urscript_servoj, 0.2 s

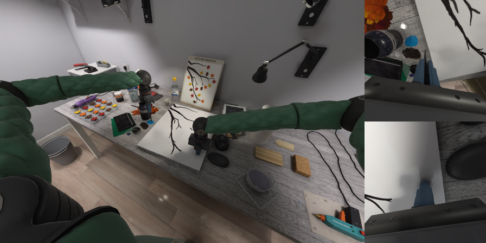R joints 90 17 -112 114 81 -70 102, 576 103 789, 0 0 -100, -6 -100 0, 0. L joints 89 72 -95 111 87 -85 5, 692 472 917, 0 1 -100, -55 -84 -1, 7. Torso joints 637. Base. Head 21 41. Camera 141 35 1404, 70 27 -66, 35 -93 0
servoj([1.5787, 0.3010, -1.9480, 1.9883, 1.4086, -1.2214, 1.7756]) # right
rq_move(255) # right
servoj([1.5607, 1.2604, -1.6633, 1.9289, 1.5190, -1.4782, 0.0917]) # left
rq_move(239) # left
set_torso([0.637])
set_base([0.000, 0.000, 0.0000])
set_head([0.3626, 0.7099])

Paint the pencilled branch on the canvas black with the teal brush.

servoj([1.5757, 0.2998, -1.9508, 1.9859, 1.4058, -1.2199, 1.7758]) # right
rq_move(254) # right
servoj([1.5477, 1.3556, -1.6549, 1.9721, 1.5137, -1.4801, 0.0403]) # left
rq_move(255) # left
set_base([0.000, 0.000, -0.0002])
